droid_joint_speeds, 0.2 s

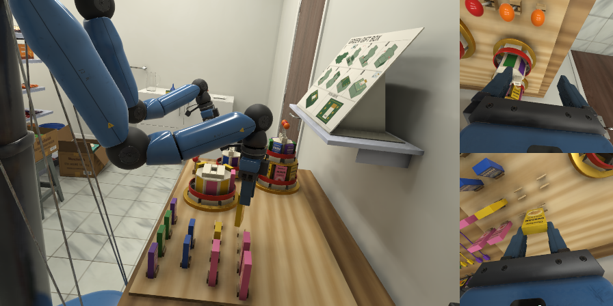R joints -10 21 90 0 -111 35, 547 -138 153, 1 -1 -100, 43 90 0, 43. L joints 34 14 99 17 -96 -43, 526 434 165, 39 -9 -91, 24 97 0, 92. Torso joints 801. Base. Camera 339 -821 523, 20 92 -33, 98 -17 11

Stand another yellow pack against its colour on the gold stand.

[-0.37, 0.10, -0.05, 0.00, -0.06, 1.04, 0.58, 0.00, 0.00, 0.00, 0.00, 0.00, 0.00, 0.02, 0.000, 0.000, 0.000, 0.00]
